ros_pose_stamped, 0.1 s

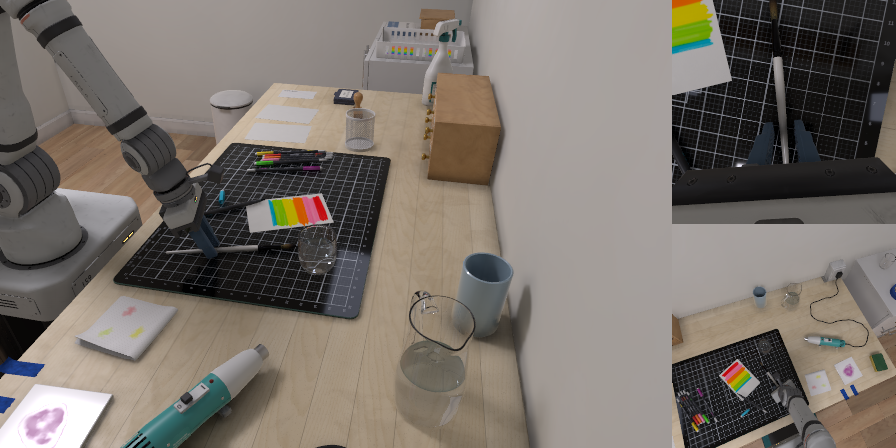R 429 15 21, 33 9 -94, 27 -96 0, 25. Camera 801 -666 590, -15 81 -57, 98 19 1
pose: {position: {x: 0.4291, y: 0.0151, z: 0.0210}, orientation: {x: -0.976, y: -0.134, z: -0.172, w: 0.021}}
gripper: {position: 0.0248}

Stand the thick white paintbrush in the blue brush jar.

pose: {position: {x: 0.4292, y: 0.0151, z: 0.0208}, orientation: {x: -0.976, y: -0.130, z: -0.172, w: 0.021}}
gripper: {position: 0.0000}
